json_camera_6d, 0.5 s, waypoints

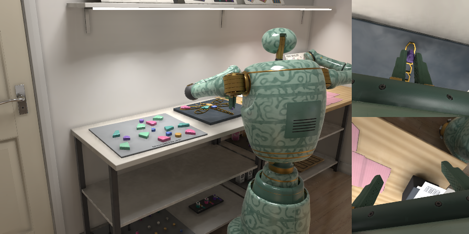R 825 -171 2009, -1 95 33, -25 32 -92, 110. L 343 -64 1942, 0 95 32, -79 20 -58, 15. Base. Camera 638, 0 -95 -32
{"right": {"position": [0.825, -0.171, 2.009], "rotation": [0.969, 0.086, -0.230, -0.245, 0.315, -0.917], "gripper": 0.110}, "left": {"position": [0.343, -0.064, 1.942], "rotation": [0.616, 0.257, -0.744, -0.787, 0.196, -0.584], "gripper": 0.015}, "base": [0.000, 0.000, 0.000]}

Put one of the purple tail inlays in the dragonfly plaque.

{"right": {"position": [0.825, -0.171, 2.009], "rotation": [0.969, 0.087, -0.230, -0.246, 0.315, -0.917], "gripper": 0.110}, "left": {"position": [0.342, -0.055, 1.945], "rotation": [0.617, 0.256, -0.744, -0.787, 0.200, -0.584], "gripper": 0.012}, "base": [0.000, 0.000, 0.000]}
